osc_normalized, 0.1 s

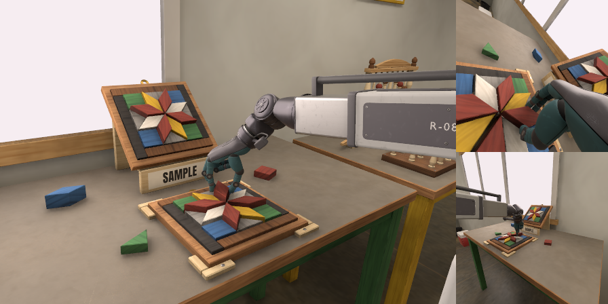R 664 238 902, 0 1 -100, 55 83 1, 33, tips 15 20 122, 24 68 123, 7 69 123, -8 28 64, -17 31 57. Base. Camera -59 554 1281, 86 -39 -34, -40 -92 5

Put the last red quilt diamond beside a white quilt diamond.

[0.003, 0.004, -0.008, 0.000, 0.000, 0.000, 0.61, 0.000, 0.000, 0.000, 0.000, 0.000, 0.000, 0.000, 0.000, 0.000, 0.000, 0.000, 0.000, 0.000, 0.000, 0.000, 0.000, 0.000, 0.000]
